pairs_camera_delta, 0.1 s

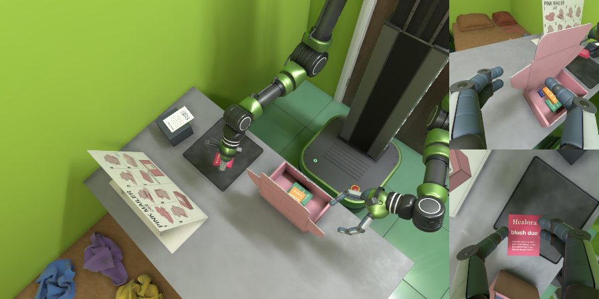R -12 34 1300, -21 32 93, 13 -93 35, 48, tips 0 -34 145, 12 30 146, -12 33 147. L 347 202 1032, -80 41 43, -21 -87 44, 68, tips 0 44 145, 12 -42 147, -12 -42 147. Base. Camera 1304, -12 -43 -90

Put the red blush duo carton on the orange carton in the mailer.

R: position x=+30 y=-5 z=-4 rotation rx=-1.5 ry=-5.5 rz=-11.7 grip=-14 thumb thumb_x=+0 thumb_y=+5 thumb_z=-1 index index_x=+0 index_y=-3 index_z=+0 middle middle_x=+0 middle_y=-7 middle_z=-1 | L: position x=+0 y=+0 z=+0 grip=-1 thumb thumb_x=+0 thumb_y=+0 thumb_z=+0 index index_x=+0 index_y=+0 index_z=+0 middle middle_x=+0 middle_y=+0 middle_z=+0 | base forward=+0 left=+0 turn_left=+0.0
